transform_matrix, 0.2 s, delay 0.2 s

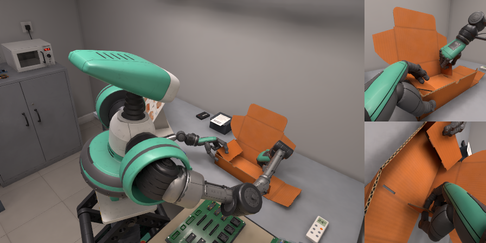R 652 -101 48, 45 -11 -89, -17 96 -21, 0, tips 18 37 105, 19 53 107, 6 44 72, -10 40 63, -21 39 57. L 484 58 71, 36 -69 -62, -89 -6 -45, 46, tips 15 -16 124, 24 -77 126, 7 -77 125, -9 -40 66, -21 -40 59. Base. Camera -130 -663 843, 39 75 -54, 90 -44 5
right matrix: -0.878 -0.173 0.445 0.652 -0.248 0.962 -0.114 -0.101 -0.409 -0.210 -0.888 0.048; gripper: 0.000; thumb: 0.018 0.037 0.105; index: 0.019 0.053 0.107; middle: 0.006 0.044 0.072; ring: -0.010 0.040 0.063; little: -0.021 0.039 0.057
left matrix: -0.275 -0.890 0.362 0.484 -0.717 -0.061 -0.695 0.058 0.641 -0.451 -0.621 0.071; gripper: 0.046; thumb: 0.015 -0.016 0.124; index: 0.024 -0.077 0.126; middle: 0.007 -0.077 0.125; ring: -0.009 -0.040 0.066; little: -0.021 -0.040 0.059
base: 0.000 0.000 0.000

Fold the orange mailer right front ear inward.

right matrix: -0.880 -0.166 0.446 0.642 -0.246 0.961 -0.127 -0.104 -0.407 -0.222 -0.886 0.033; thumb: 0.020 0.051 0.097; index: 0.022 0.040 0.099; middle: 0.006 0.044 0.068; ring: -0.010 0.041 0.058; little: -0.021 0.040 0.053
left matrix: -0.274 -0.891 0.361 0.484 -0.716 -0.062 -0.695 0.058 0.642 -0.449 -0.622 0.071; gripper: 0.045; index: 0.024 -0.077 0.125; middle: 0.006 -0.075 0.124; little: -0.022 -0.040 0.059
